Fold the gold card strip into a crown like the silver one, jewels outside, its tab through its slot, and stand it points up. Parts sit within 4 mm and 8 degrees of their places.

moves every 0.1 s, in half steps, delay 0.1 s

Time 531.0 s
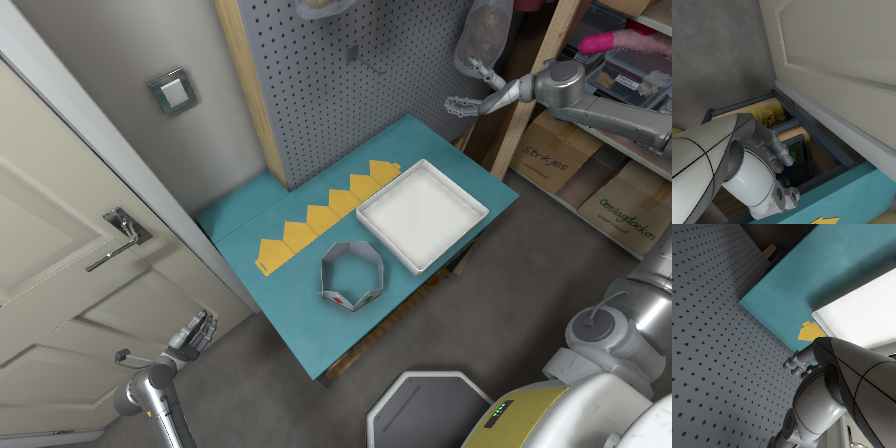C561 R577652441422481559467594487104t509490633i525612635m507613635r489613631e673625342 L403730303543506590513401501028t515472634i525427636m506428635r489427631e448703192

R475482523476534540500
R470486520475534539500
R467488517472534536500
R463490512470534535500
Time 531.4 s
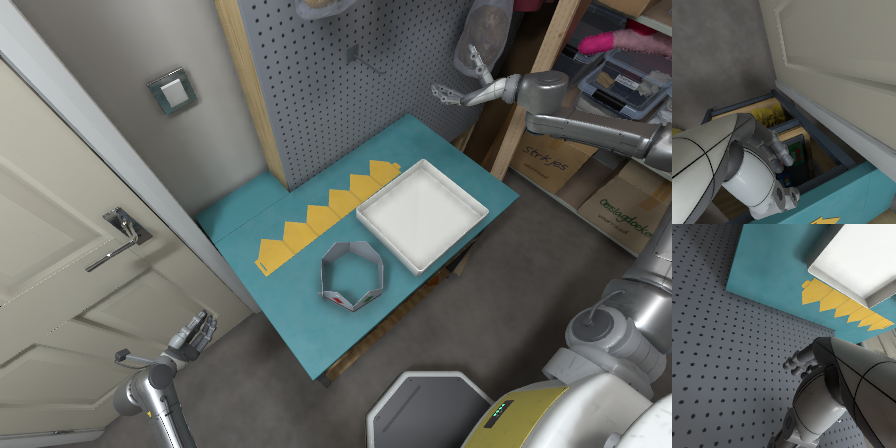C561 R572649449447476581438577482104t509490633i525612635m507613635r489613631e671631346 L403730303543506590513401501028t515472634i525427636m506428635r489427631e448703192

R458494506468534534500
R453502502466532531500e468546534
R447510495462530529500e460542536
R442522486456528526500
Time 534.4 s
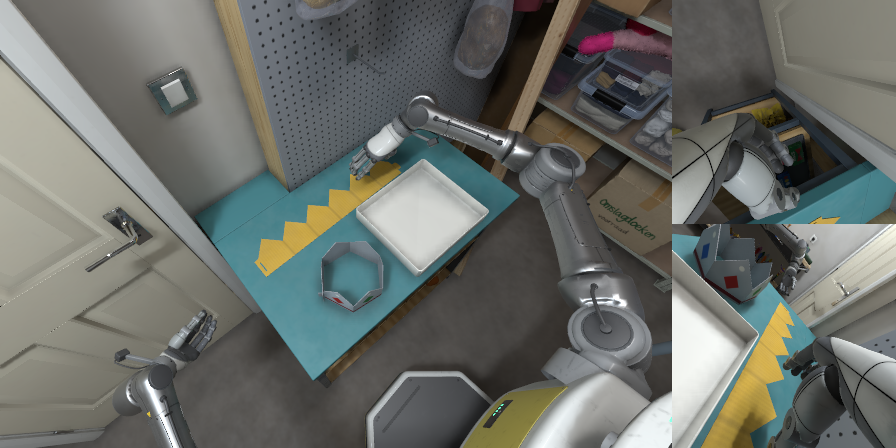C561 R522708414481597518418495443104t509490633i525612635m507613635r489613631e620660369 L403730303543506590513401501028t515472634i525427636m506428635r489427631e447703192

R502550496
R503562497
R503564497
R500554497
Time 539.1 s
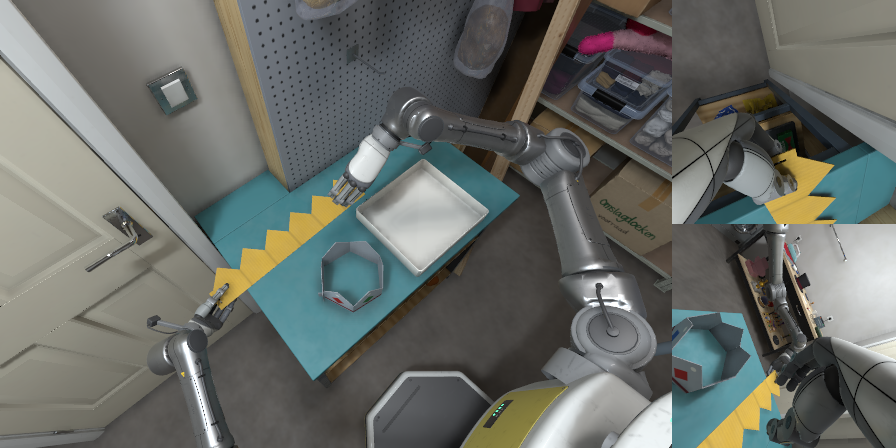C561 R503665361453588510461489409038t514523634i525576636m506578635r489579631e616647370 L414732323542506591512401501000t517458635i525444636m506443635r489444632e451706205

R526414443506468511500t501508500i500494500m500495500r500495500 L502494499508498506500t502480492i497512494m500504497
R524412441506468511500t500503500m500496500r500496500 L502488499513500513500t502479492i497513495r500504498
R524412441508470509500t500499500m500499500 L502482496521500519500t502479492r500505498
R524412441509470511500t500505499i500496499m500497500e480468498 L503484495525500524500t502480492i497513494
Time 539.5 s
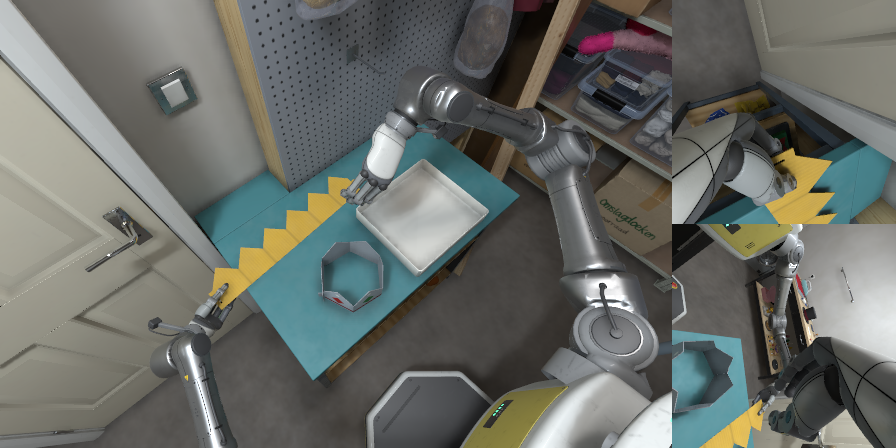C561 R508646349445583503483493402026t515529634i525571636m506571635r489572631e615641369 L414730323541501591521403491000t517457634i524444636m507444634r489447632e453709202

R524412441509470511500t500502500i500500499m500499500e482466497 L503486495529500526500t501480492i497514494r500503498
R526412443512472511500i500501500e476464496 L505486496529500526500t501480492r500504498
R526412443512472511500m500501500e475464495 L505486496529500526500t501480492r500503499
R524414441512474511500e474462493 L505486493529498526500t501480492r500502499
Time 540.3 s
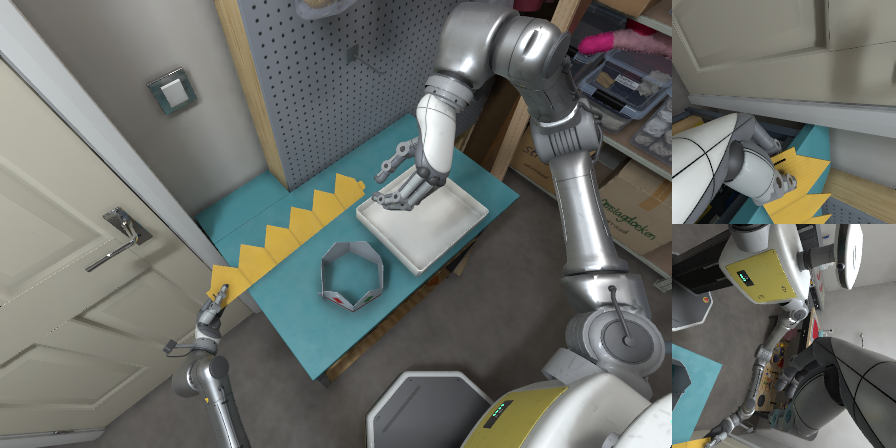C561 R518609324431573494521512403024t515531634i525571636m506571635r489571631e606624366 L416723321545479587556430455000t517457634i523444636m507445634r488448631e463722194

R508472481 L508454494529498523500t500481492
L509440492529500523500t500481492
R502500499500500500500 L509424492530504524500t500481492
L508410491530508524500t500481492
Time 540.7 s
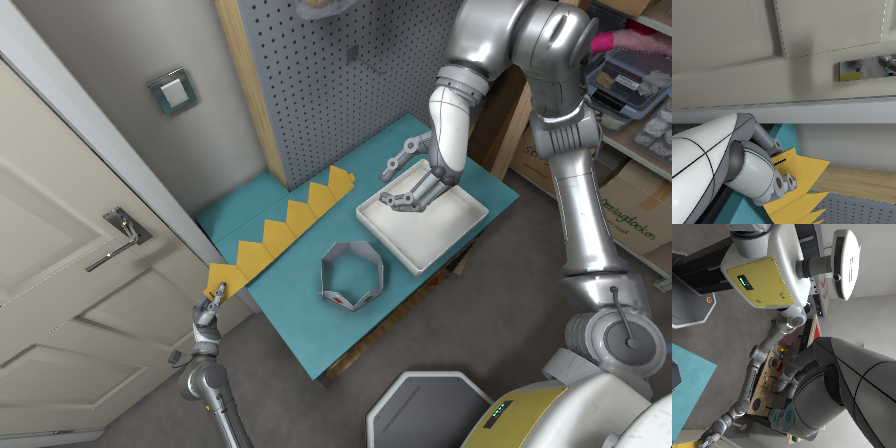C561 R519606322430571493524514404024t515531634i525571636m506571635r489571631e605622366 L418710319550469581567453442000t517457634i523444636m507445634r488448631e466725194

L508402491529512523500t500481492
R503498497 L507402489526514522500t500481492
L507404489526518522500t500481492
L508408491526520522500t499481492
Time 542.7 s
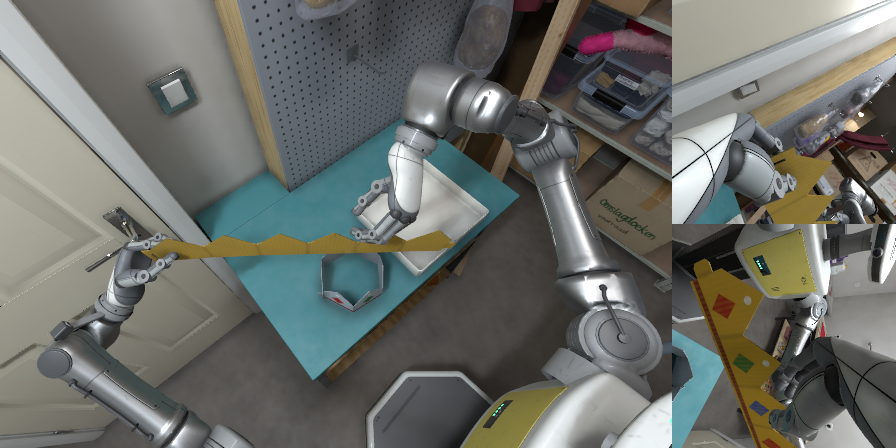C561 R508629321430571493524514404024t515531634i525571636m506571635r489571631e603635368 L422639311594470515521519404000t517457634i525444635m506445634r488447631e446684226

R485492466499514493500 Lt497481493i498512495
R476504471501510494500 Lt497482493i498513495
R472522484t500502500i500497500m500498500r500498500 Lt497482492
R466534494t501505500i500494500m500495500r500495500 Lt497481492i497512495r500504498
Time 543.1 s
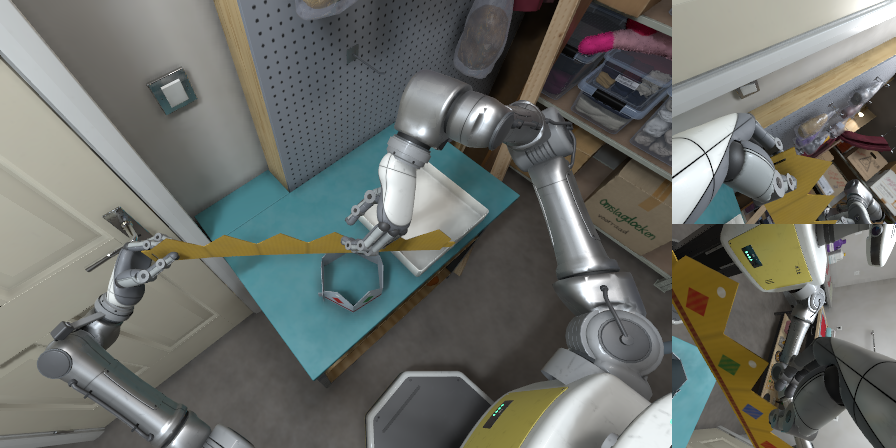C561 R503631315433574498518513403023t515531634i525570636m506570635r489571631e598633368 L422639310594470515521519404000t517457634i526445636m506445634r488447631e446684226

R467536498i500494500m500495500r500495500e476516499 Lt497481492i496511495
R475530498500502500500t501504500i500494500m500495500r500495500 Lt497481493i496510496
R482520497t501504500i500494500m500495500r500495500 Lt497481493
R489514496t501504500i500494500m500495500r500495500 Lt497481493i498512495r501503499
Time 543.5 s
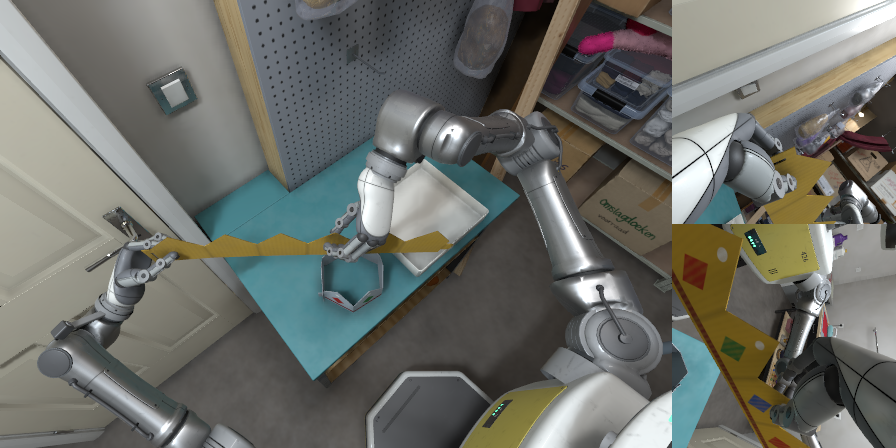C561 R497637315433574498517513402011t516536634i525563636m506564636r489565631e595635368 L421639311594470515521519404000t517457634i525444636m506445634r488448631e446684226

R494508499t501504500i500493499m500494499r500495500 Lt496482493i498514494
Rt501504500m500494499r500495500 Lt496482493
R500500497t501504500m500495500r500495500 L502496499t496481492i496511495r500504498
R490498488498506501500t500503499i499498499m500501500r500494500 L492496496500496500500t496481493m501502500
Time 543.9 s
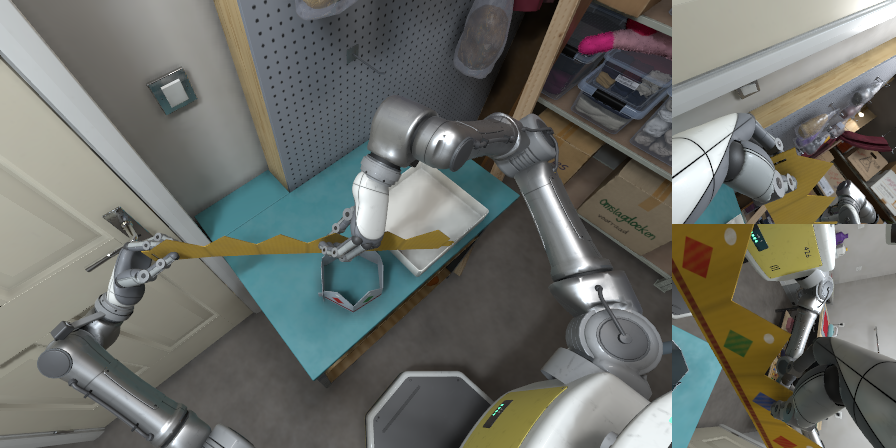C561 R496639315433574498517513402000t517540634i525557635m506557635r489558632e593636367 L421639311594470515521519404000t517458634i527445636m506445634r489447632e446684226

R478498479494516502500t501510496i498494498m500500499 L479498497499490498500t496481492
R463498471491524502500t502518493i497489496m500497498 L468498495496484498500t496482493i498513495
R454498463490530503500t502519492i498488495m500496498r500496498 L461496493494480499500t496482493
R449498459490532503500t501518492i498487494m500496498r500495498 L458496493494478499500t496482493m499502499
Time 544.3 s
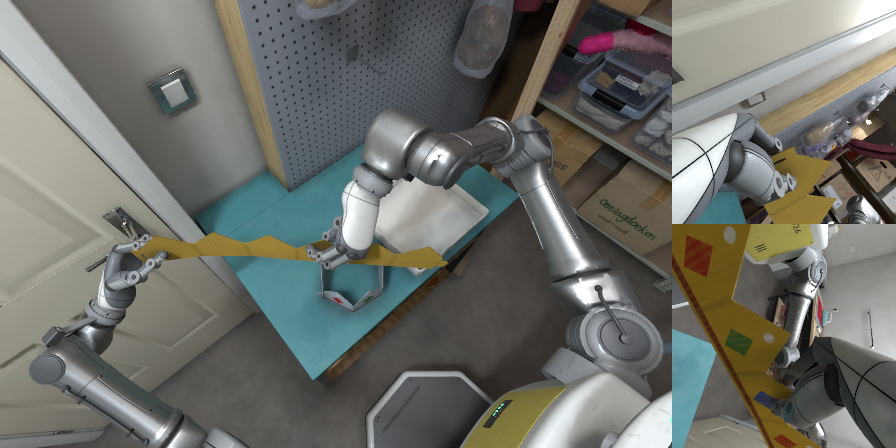C561 R488639310433574505500507400000t517543633i524556635m507556634r489554632e589635366 L414638311592470526531516406000t517457634i526444636m507445634r489447631e444682223

R446496459488532502500t501518493r500496498 L459496495494476499500t496481492i496511495
R443496462487534503500t501518493e460484486 L461494493494476499500t496481492
R443496462488534505500t501519493i497488495 L462492495496476501500t496481492
R443494462490532503500t501519493 L465494495494476502500t496482493i497512495
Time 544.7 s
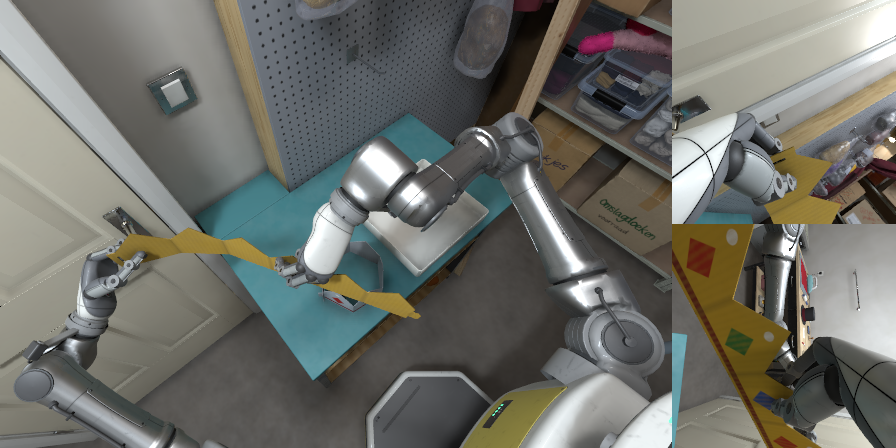C561 R475638302435574516475498403000t517543633i525556635m507555634r489553631e580631363 L404638310586472542547512413000t517457634i525444636m506445634r489447631e443683219

R441494463490532503500t501519493 L468492495495476504500t496482493
R438494465488534505500t501518493i497487495 L468492495495478504500t495482493
R436492467488534505500t501518493 L469492497495478504500t495482493
R436492470490534503500t501518493 L471492496497480505500t495482493
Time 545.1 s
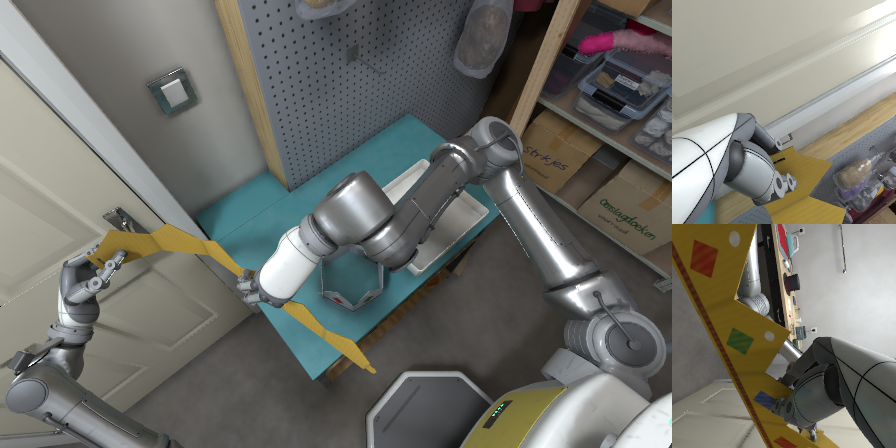C561 R461637294439575525452490413000t517543634i524556636m507555634r489553631e566629357 L396637310578476558561511421000t517457634i525444636m506445634r489447631e442683215

R436492470491534505500t501518493 L472492494497482505500t495482493
R435490471489534506500t501518493 L473490496495482507500t495482493e493486488
R432490473488534505500t501518493 L473490496496480508500t495482493
R431490476490534503500t500518493 L475490495499480508500t495482493
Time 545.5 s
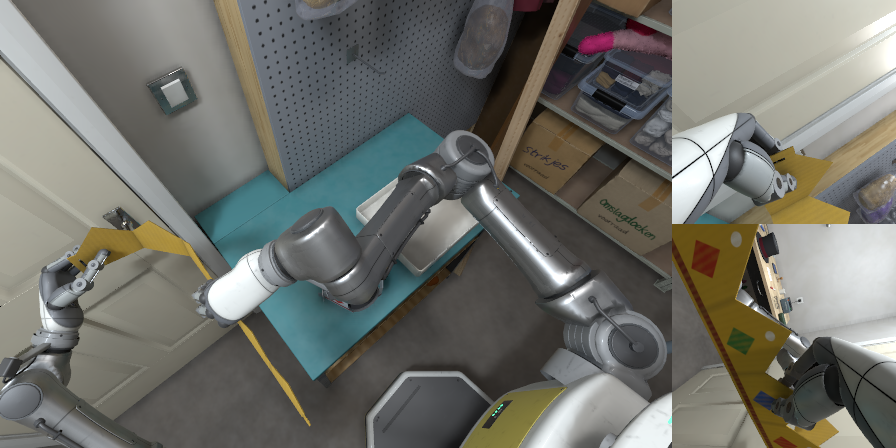C561 R446636288446577533431482430000t517543634i524556636m507555634r489553631e551628346 L388636309570482569571512430000t517457634i525444636m506445634r489447631e440681212

R431490476490534503500t500518493 L475492495499482508500t495482493m500503498
R430490477491534505500t500518493 L478492495499482508500t495482493
R429490480491534505500t500518493 L479492494499482508500t495482493
R429488483490532503500t500518493r500498499 L479492494500482510500t495482493m500502499
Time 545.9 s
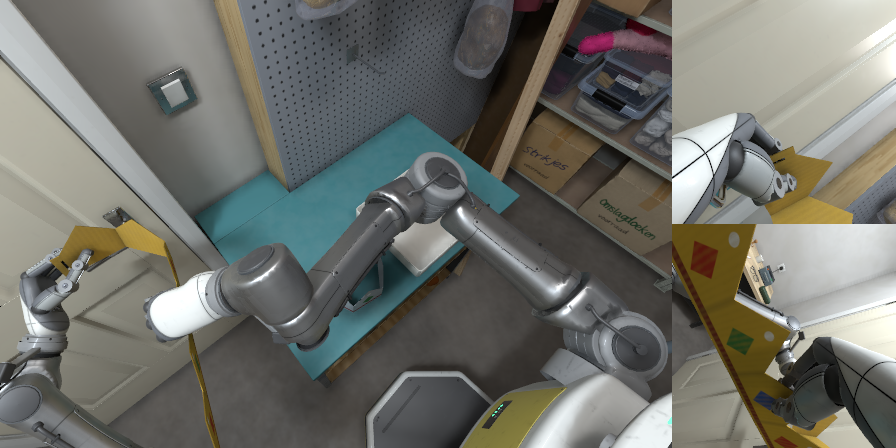C561 R430634283454580540416476451000t517543634i524556636m507555634r489553631e537627332 L381635309561486578579517441000t517457634i525444636m506445634r489447631e440681210

R430488485490532503500t500518493 L479492494500484510500t495482493
R443490487493528504500t500518493 L485494494499486508500t494482493
R460490492495522504500t500518493i498486494 L491496495501490507500t494483493
R480494498t500518493 L499496498t494483493
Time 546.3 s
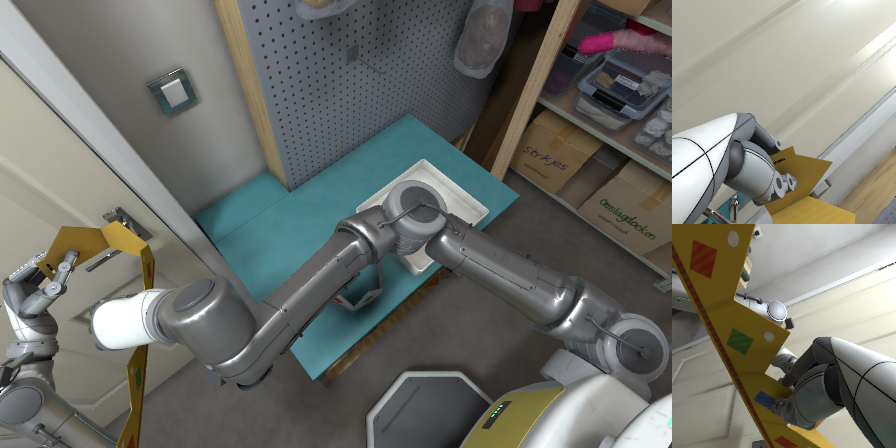C561 R417633280461582543409473469000t517543634i524556636m507555634r489553631e529625319 L377634308554490583583522448000t517457634i525444636m506445634r489447631e439681209

R497496503500504503500t499518493i498487494 L504496502500498500500t494483493
Rt499518493 Lt494482493
Rt499518492m499498499 L504498499t494482493
Rt499518492 Lt494482493
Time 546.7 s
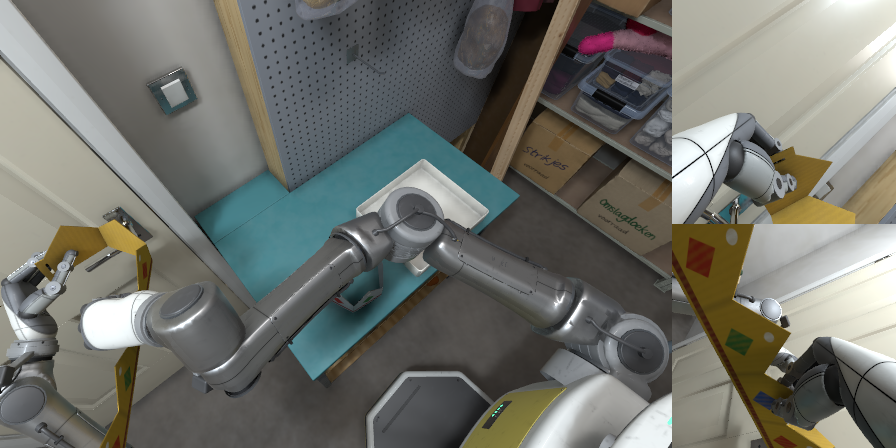C561 R416633281462582543408472472000t517543634i525556635m506555634r489553631e527625316 L377634308553490584584522450000t517457634i525444636m506445634r489447631e440682209

R504496499t499518493 L505496493500494503500t494482493r500504498
R506494501497500500500t499518493 L511496491500490503500t494482493
R506494501496500501500t499518493 L514494489500490503500t494482493
R506494501497502503500t499518493 L514494489500490503500t494482493
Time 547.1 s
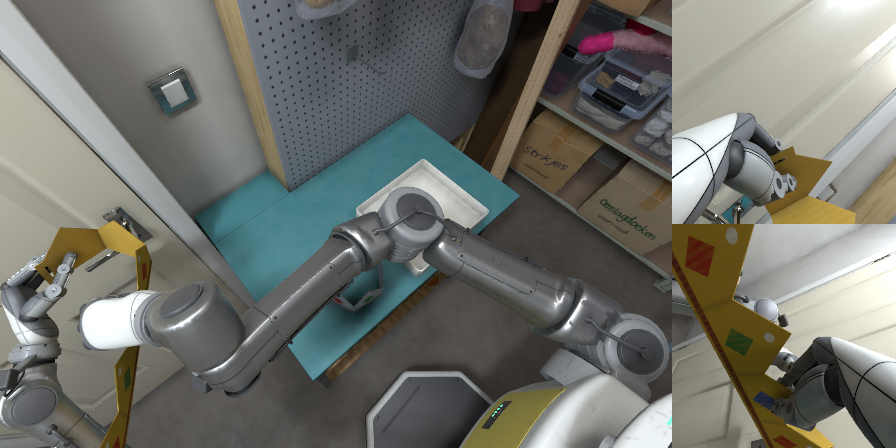C561 R416632281462582542408471473000t517543634i525556635m506555634r489553631e527625316 L377634306548491587586523455000t517457634i525444636m506445634r488447631e440685205

R504496502498502501500t499518493 L511496494t494482493
R507498502500498500500t499518493 Lt494482493
R521502506500492500500t499518493 L508498504499504498500t494482493
R540504514501484502500t499518493e525510549 L514500507496508498500t494482493
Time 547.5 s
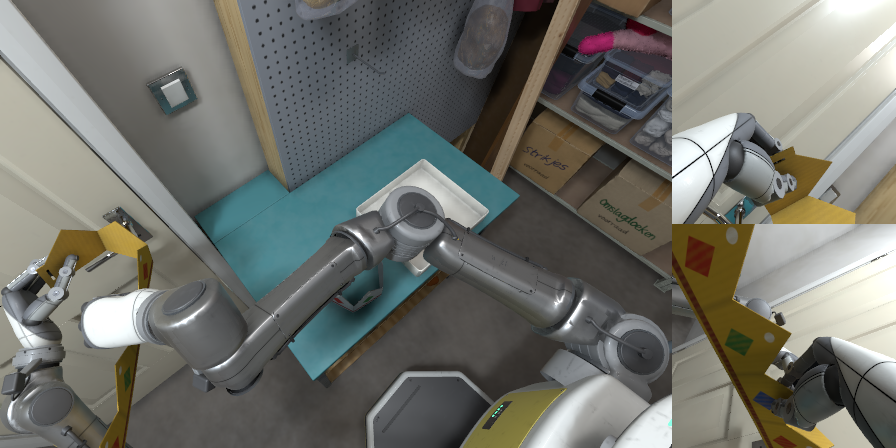C561 R417632281461582541409471471000t517543634i525555635m506555634r489553631e528626319 L378634305547491588587523456000t517457634i525444636m506445634r488447631e440686204

R557506523501474502500t498518493 L520500509492512496500t494482493r501505498
R570508528501468502500t498518493 L523502509489514493500t494482493
R574510530501464502500t498518493 L523504509488514492500t494482493
R574512533501464502500t498518493 L525506508488516492500t495482493
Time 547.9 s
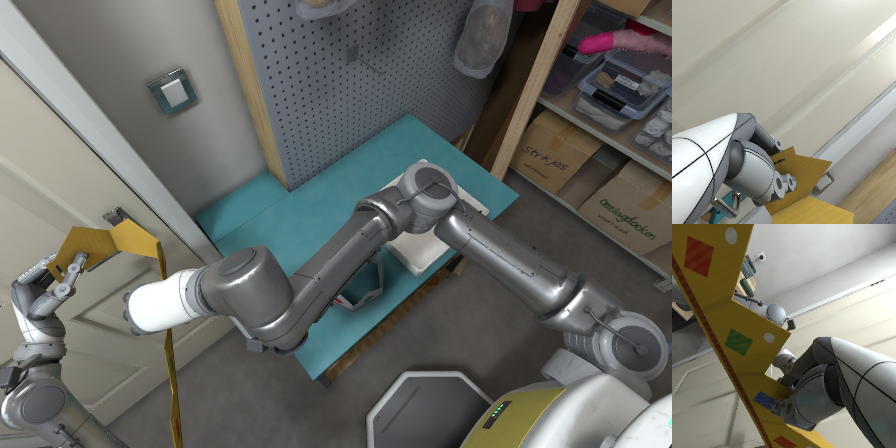C561 R429634286452581533417469454000t517543634i525555635m506555634r489553631e536629332 L382635307554494584583517447000t517457634i525444636m506445634r489448631e440684204

R572512534501464502500t498518493 L524506507489516493500t495482493
R570510535501464502500t498518493 L525506505491516492500t495482493
R570508538501464502500t498518493 L528508506491516489500t495482493
R569510539501464502500t498518493 L528510506491516489500t496487495i498509496r500503498
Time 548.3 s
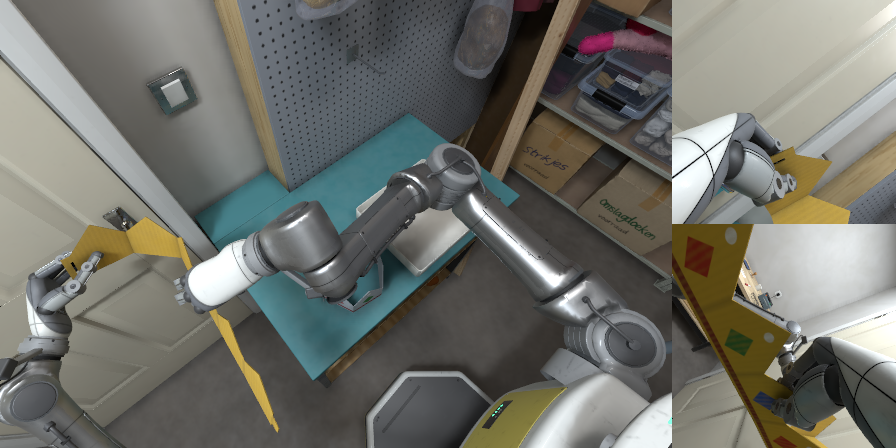C561 R445637294442579519435469431000t517543634i525555635m506555634r489553631e555637352 L388638309565496576576505435000t517457634i525444636m506445634r489448631e439681205

R567512541501464502500t498518493 L528510506491516489500t498495499i499503499m500501500r500501499
R564512543501464502500t497518493 L529512504493516488500t500501500i500499500m500499500r500499500
R562510545501464502500t497518493 L531512503494516489500
R557508541501466502500t497518493e552514525 L527508501494514489500i500499500m500499500r500499500
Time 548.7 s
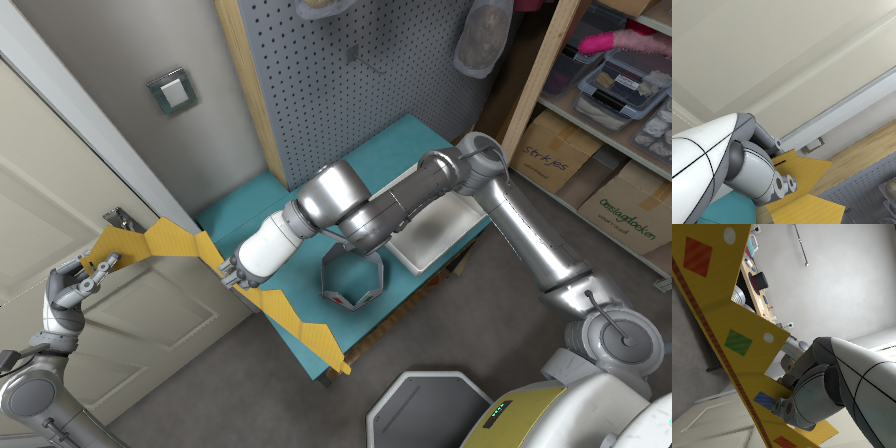C561 R459640302437578503457469415000t517543634i525555635m506555634r489553631e571641361 L394641310573494568568495427000t517460634i525443636m506444634r489446632e439680206

R536504525501478502500t497518493e529506513 L513480503496508493500t500500499i500499500m500498500r500499500
R516502510503490500500t497518493e508506504 L502452499502500499500t500502500i500497500m500497500r500497500
R510506512509488498500t497518493 L499432480508490504500t499507500i500492500m500492501r500491500
R515510519516478500500t497518493 L504424461515484506500t498510500i500488500m500489501r500486500
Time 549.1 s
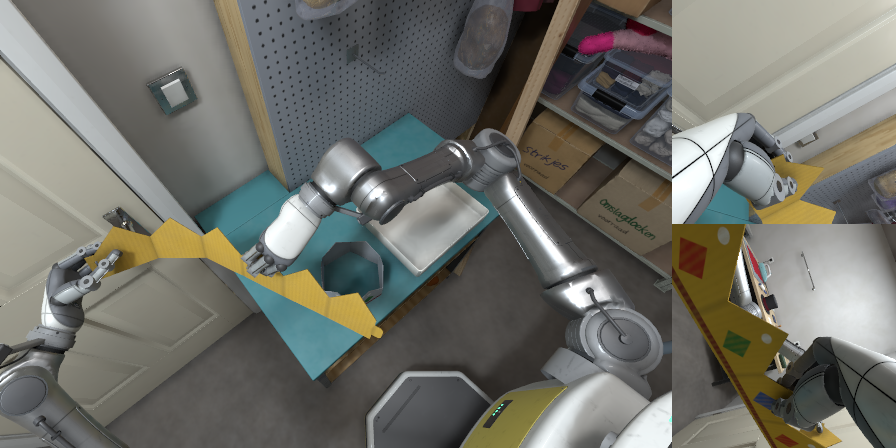C561 R463641307436577498469471409000t517542634i525555635m506555634r489553631e575642363 L395632309573491568568494426006t516462634i525439636m506440634r489442631e438677206

R521512522520474502500t497518493 L515432449516490516500m500490501e495502460
R522514526521472501500t497518493 L524442444512498527500t499504500r500492500
R522514526521472501500t497518493 L542452453509504534500i499498500
R520514525518472500500t496518493 L560468466506508536500
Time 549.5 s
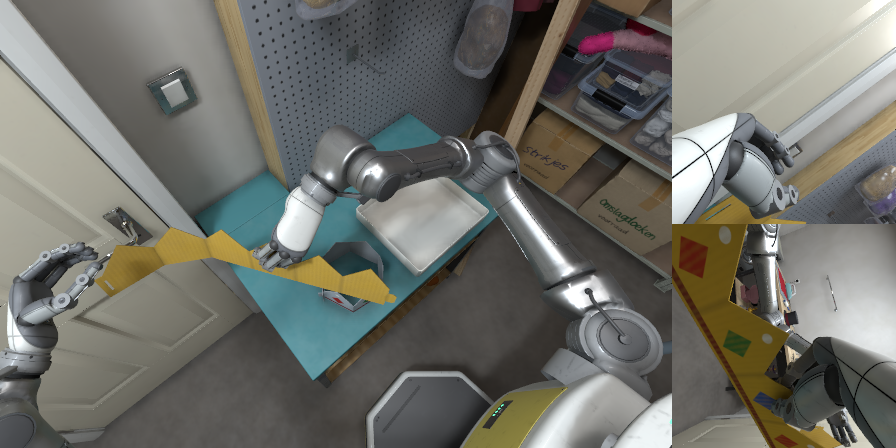C561 R467645312436576496489486402000t517542634i525555635m506555634r489553631e575644363 L400620298572497570569514429024t515470634i525430636m506430635r489429632e436677197

R522514526518474500500t496518493 L576486479502508537500
R520512525520474502500t496518493 L585500487499506537500m500499500
R520514525521474501500t496518493 L589508495498504538500
R520514525521474501500t496518493 L589510502496504539500
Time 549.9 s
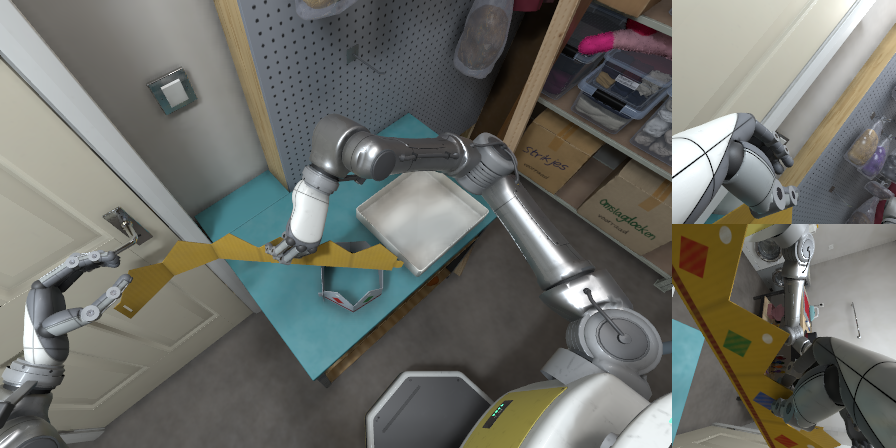C561 R471648317436576494510501401000t517542634i525555635m506555634r489553631e575644363 L417620294572518567560532427024t515470634i524429636m506429635r489429632e437680191

R520514525520474502500t496518493 L587510509495502538500
R520514525518474500500t496518493 L587508514492500538500
R520514525518474500500t496518493e495494497 L585510518491498536500
R522514523521474501500t496518493e499488498 L583514522488496536500
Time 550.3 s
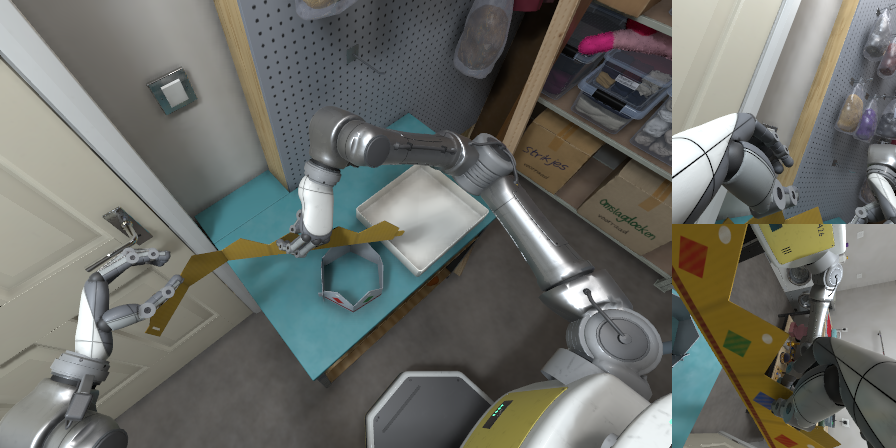C561 R475652323436576492530515406000t517542634i525555635m506555634r489553631e574644363 L435624297563542566549544425024t515470634i524429636m506429635r489429632e437679188

R523514525521474501500t496518493 L578528526487496534500
R523514525520474502500t495518493 L572542531485496533500
R520518525520474502500t495518493 L562558535483492532500
R519514523518476500500t495518493 L554562534481492531500
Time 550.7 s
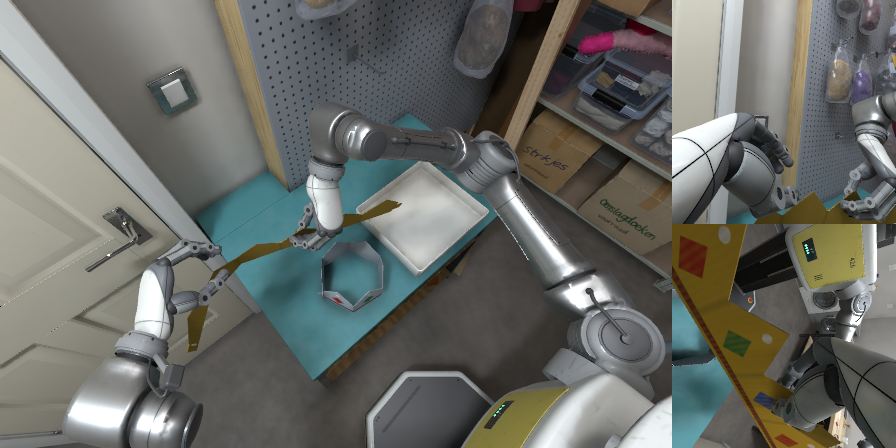C561 R480656328436577490548529417000t517542634i525555635m506555634r489553631e575643363 L450634304546564562541546422024t515470634i524429636m506429635r489429632e436676189

R516510516514484501500t495518493 L537556532485494523500
R510504510508490501500t495518493 L523542531491496515500
R507502505504494499500t495518493 L511522520
Rt495518493
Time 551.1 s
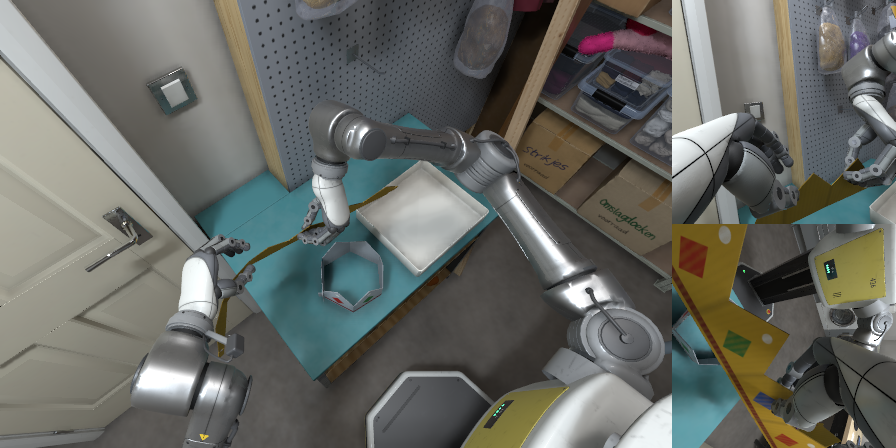C561 R482657331437577490555535425000t517542634i525555635m506555634r489553631e575643363 L454644310536573558538545419024t515470634i524429636m506429635r489429632e437677193

Rt495518493 L502498499
Rt495518493
Rt494518493 L506500501
Rt494518493 L513516510499496498500
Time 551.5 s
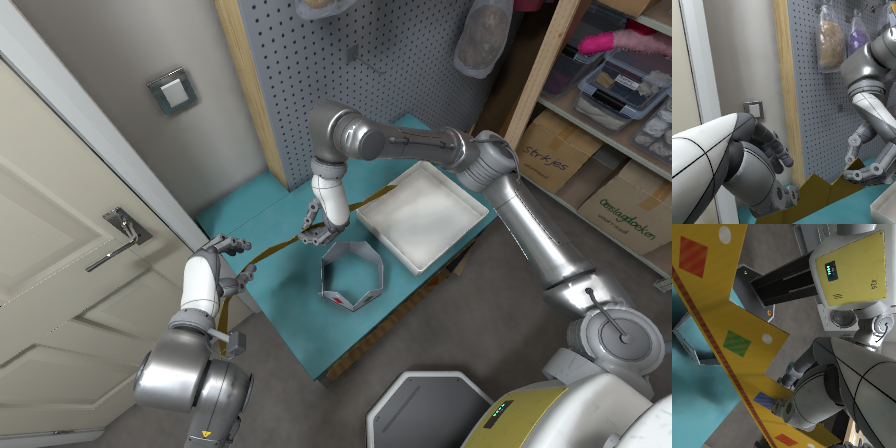C561 R482657331437577490556535425000t517542634i525555635m506555634r489553631e575643363 L455644310536573558539545420024t515470634i524429636m506429635r489429632e437678194

Rt494518493 L522532521500492497500t500499500i500503500m500502500r499502500
Rt494518493 L526540528500494497500t501496500i500506500m500505500r499506500
Rt494518493 L525540531502496499500i500506500m500505500
Rt494518493 L520534528t501496501i500506500m500505500r500506500
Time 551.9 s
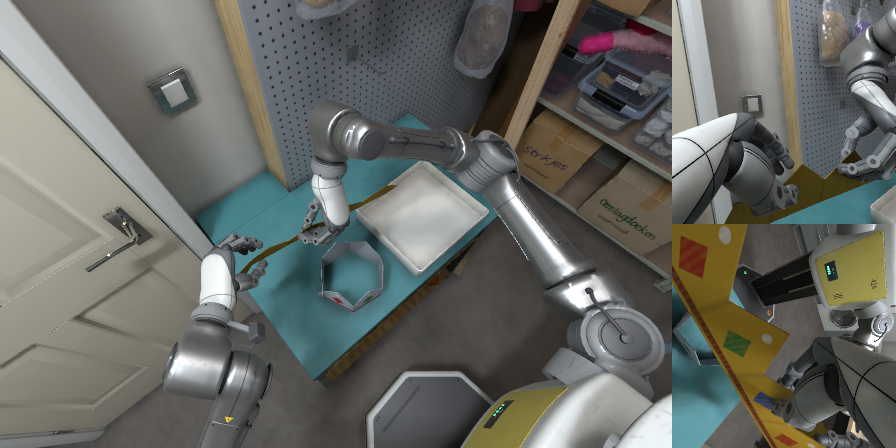C561 R482657331437577490555535425000t517542634i525555635m506555634r489553631e575643363 L459653316534572560543544421017t516467634i524435636m506433635r488434632e439685198

Rt494518493 L515526521t500497501i500506500m500505500r500506500
Rt494518493 L511516514t501496500i500506500m500505500r500506500
Rt494518493 L508508506t501494500i500507500m500505500r500506500
Rt494518493 Lt501494500m500505500r500506500
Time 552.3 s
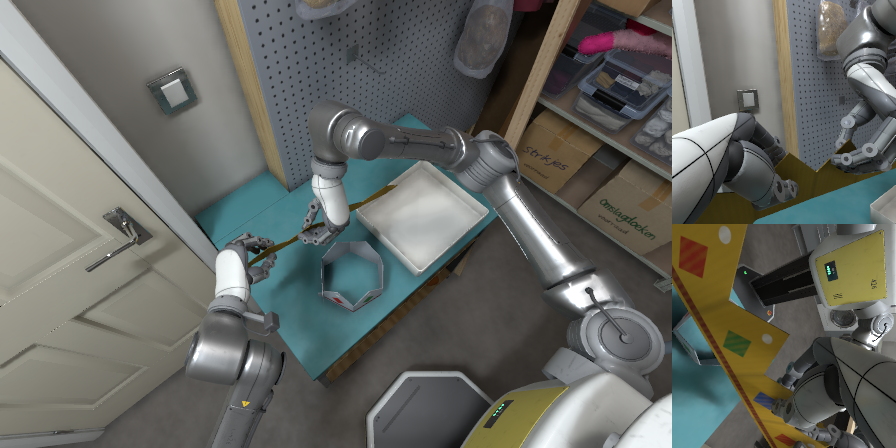C561 R482657331437577490555535425000t517542634i525555635m506555634r489553631e575643363 L461657319534572560543545422007t516463635i525441636m506439636r488440632e441688201

Rt495513495i498491496m500499500 Lt501495500i500504499m500505500
R503496497t498504499i499497499r500499500 Lt500498500i500504499m500501500
Rt500499500i500501500m500500499r500501500 Lt501491497i499508498m500501499r500504500
R504496499m500501500 Lt502483493i497512495m500503497
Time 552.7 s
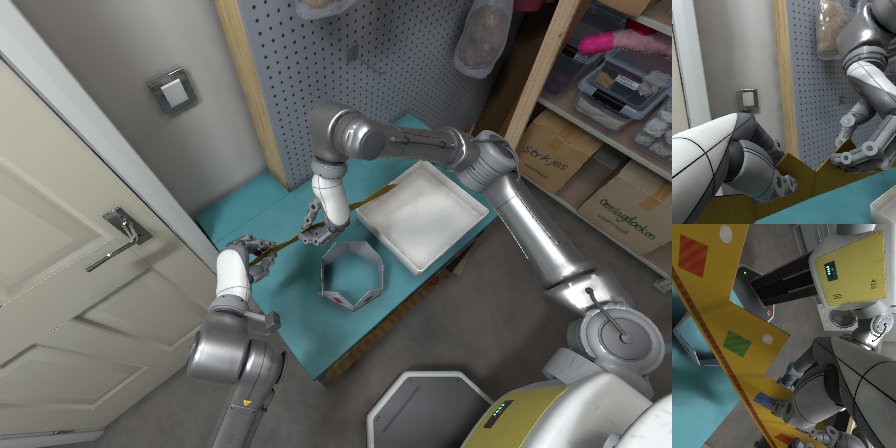C561 R482657331437577490555535425000t517541634i525556635m506556634r489554632e575643363 L461657320534572560543545422000t517460635i525444636m506443636r488445632e441689201

R506492501i500501500m500501500r500501499 Lt502478491i496514494m500505497
R516478500t500500499i500501500m500501500 Lt502480491r501505498
R527460496501504502500t500498500i500503500m500503500r500503500 L500498500498502501500t502480492i497515494
R533450486499516506500t499493500i500510500m500508501r500508500 L490494503497514505500t502480492
